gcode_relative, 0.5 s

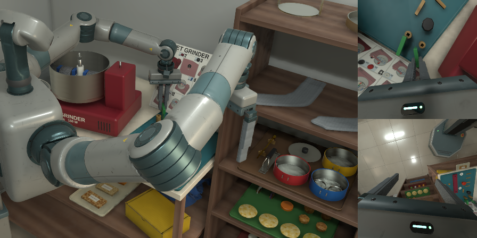R 401 -451 385, 0 0 -100, 0 100 0, 128. L 699 213 60, -1 2 -100, -91 42 2, 11. Base. Camera -260 -1080 1012, 54 66 -53, 80 -60 7

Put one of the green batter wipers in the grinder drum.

T2 G91 G1 X-0.1 Y-0.1 Z40.7 A0.0 B0.0 C0.0 S0.3
